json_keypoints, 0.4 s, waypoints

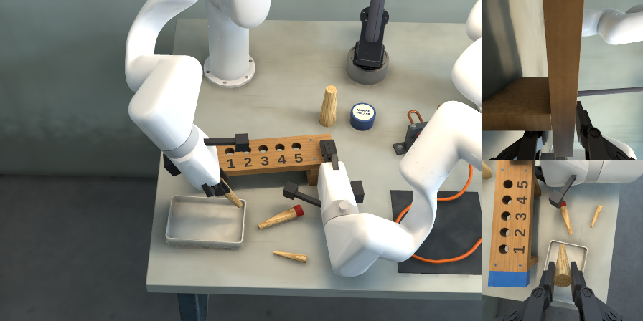R 502 -262 152, -13 40 -91, 95 31 0, 23. L 337 -58 70, -96 -29 0, 0 0 100, 36. Camera 1402 -33 1436, -59 -12 -80, -19 98 -1
{"right": {"points": [517.6, -310.3, 260.3, 481.5, -268.5, 151.6, 522.3, -255.3, 151.7]}, "left": {"points": [451.4, -23.1, 70.4, 336.5, -57.8, 98.0, 336.6, -58.0, 42.3]}}

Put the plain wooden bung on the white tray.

{"right": {"points": [514.6, -303.2, 232.5, 491.3, -262.6, 121.6, 510.3, -256.4, 121.6]}, "left": {"points": [460.4, -20.2, 71.4, 345.5, -55.0, 99.1, 345.6, -55.1, 43.4]}}
